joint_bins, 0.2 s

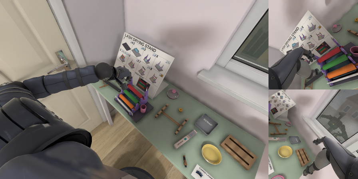R joints -51 53 36 138 58 -37 2, 378 -329 228, 32 12 -94, 88 32 34, 96, tips 15 -12 123, 24 105 125, 7 107 126, -10 40 66, -21 39 60. L joints 5 66 -21 121 32 -57 33, 484 348 165, 12 14 -98, -98 17 -9, 32, tips 15 -23 125, 24 -71 125, 7 -71 125, -10 -40 66, -22 -39 60. Torso joints 798. Base. Head 33 51. Camera 113 41 703, 52 34 -78, 54 -84 0

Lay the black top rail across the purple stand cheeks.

128 128 128 128 128 128 128 255 128 128 128 128 128 128 128 128 128 128 128 128 128 128 128 121 139 133 104 146 154 117 87 128 128 128 128 128 128 128 128 128 128 128 128 128 128 128 128 128 128 128 128 128
